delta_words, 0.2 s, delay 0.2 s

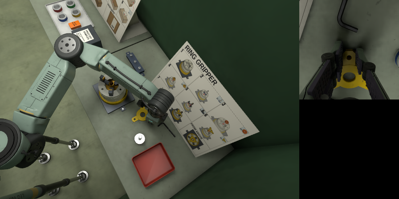R 94 742 179, 0 100 0, -48 0 -88, 21. Base. Camera 760, 10 93 35, 99 -11 0

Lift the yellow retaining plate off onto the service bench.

R right 1 away 1 tipaway 0 open 15 B500500500
